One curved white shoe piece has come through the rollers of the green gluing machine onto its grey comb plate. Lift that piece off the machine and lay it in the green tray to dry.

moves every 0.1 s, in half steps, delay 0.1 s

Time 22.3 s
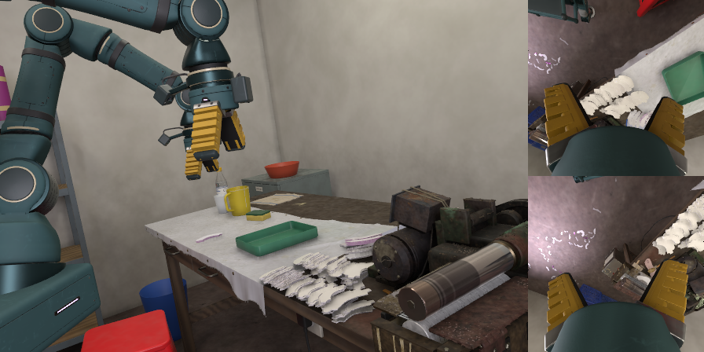C506 R489507403500600500524500597087e413439373 L465524505500600500524500597087e396429492

hold
L510500487500496500500
L526502470499488502500
L547502448499480502500
L563504430499472502500
L573504418498466503500
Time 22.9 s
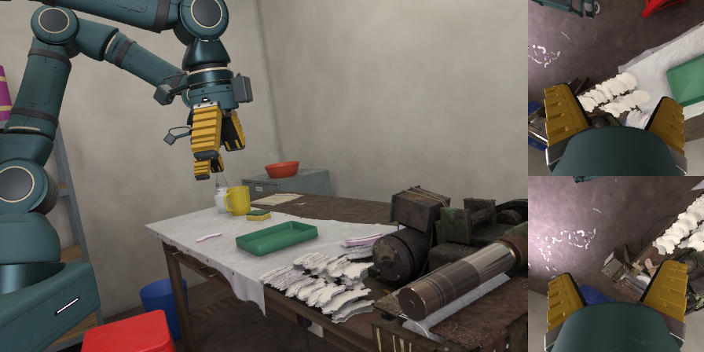C506 R489507403500600500524500597087e413439373 L476525493499600499507501600087e403430492

L574506416498466503500
L573508418496466502500
L574508416496464502500
L572510419496462502500
L573510418497462500500
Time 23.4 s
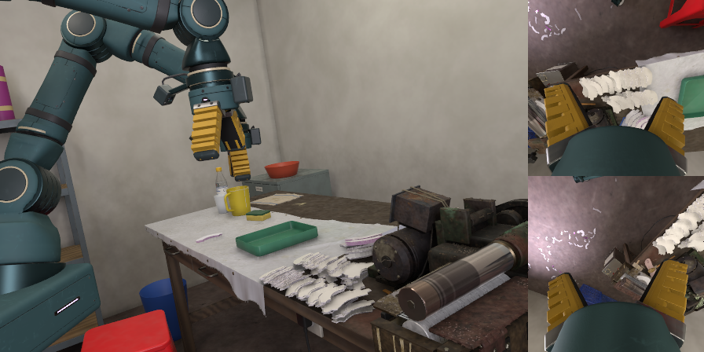C506 R489507403500600500524500597087e413439373 L493527473497600496478503597087e422436487

L569510422498462503500
L568512424498462503500
L564514429496462502500
L562514434497462500500
L561514436497460500500
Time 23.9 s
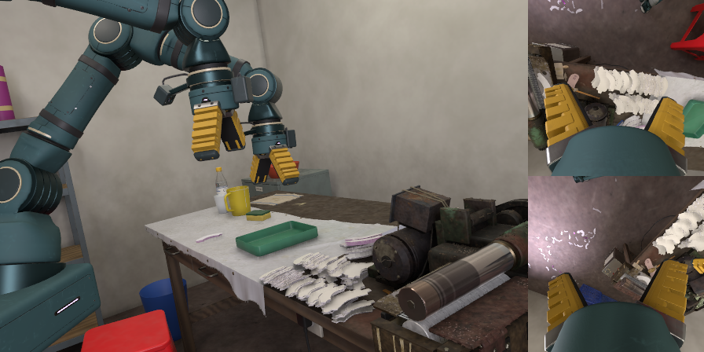C506 R489507403500600500524500597087e413439373 L510530453496600492446504584087e439445477

L558514436496462502500
L556516440496462502500
L552518444498462503500
L551518446498462503500
L549518447497462500473
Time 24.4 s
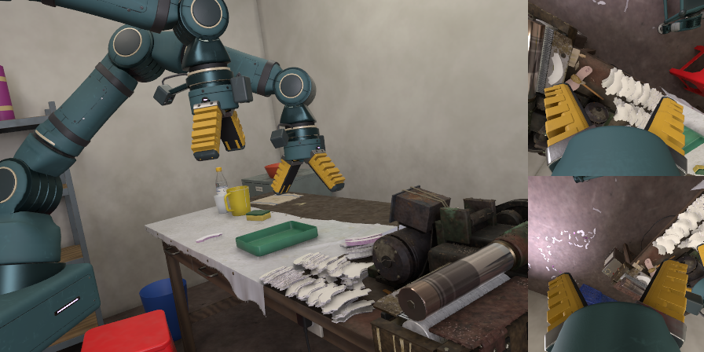C506 R489507403500600500524500597087e413439373 L524534437496599489420504560087e451455466

L547520453497462500500
L543520455496462502500
L542522460498462503500
L540522460499462502500
L537522463497464500500
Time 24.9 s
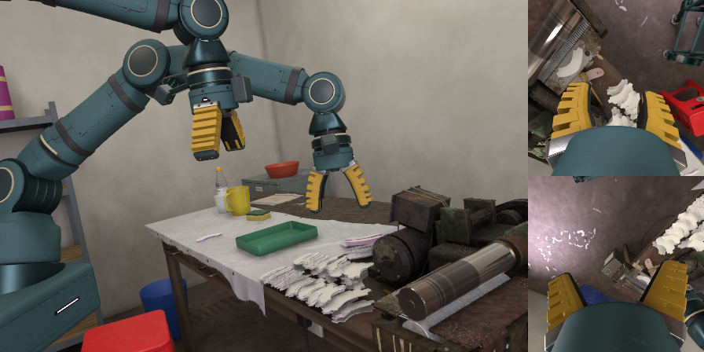C506 R489507403500600500524500597087e413439373 L536540425498599486404502528061e459467455

L535522466497464500500
L532526469496462502500
L531528474498462503500
L527524478498464503500
L522520482497470500500
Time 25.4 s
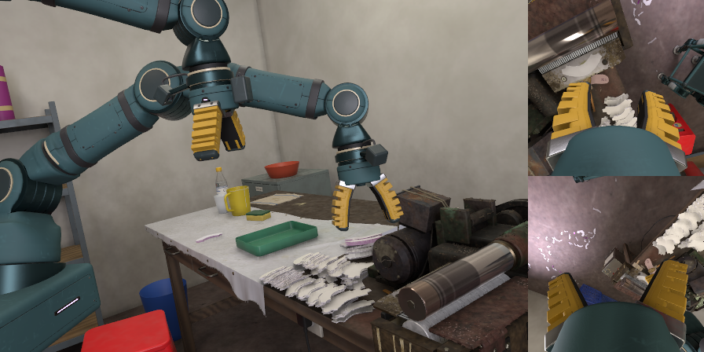C506 R489507403500600500524500597087e413439373 L545547417501599483400500491061e464478447

L517520485497478500500
L514520488
L512516492500496500500
L508510493
hold
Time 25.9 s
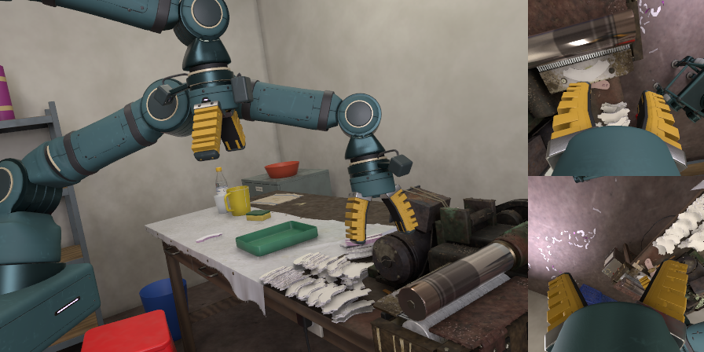C506 R489507403500600500524500597087e413439373 L548551414502599483401500484061e466486444

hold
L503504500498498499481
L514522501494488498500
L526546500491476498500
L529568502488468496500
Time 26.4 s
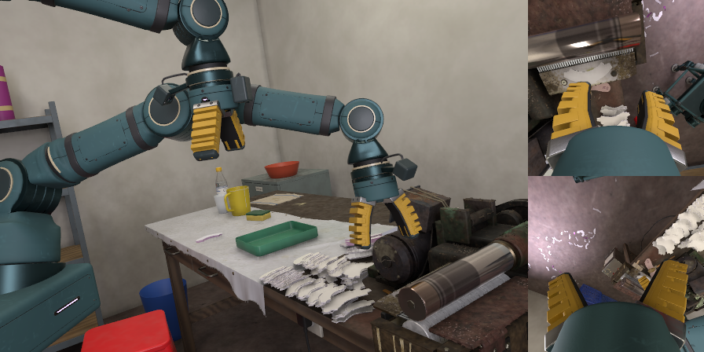C506 R489507403500600500524500597087e413439373 L551557414506598479404500472052e468491444

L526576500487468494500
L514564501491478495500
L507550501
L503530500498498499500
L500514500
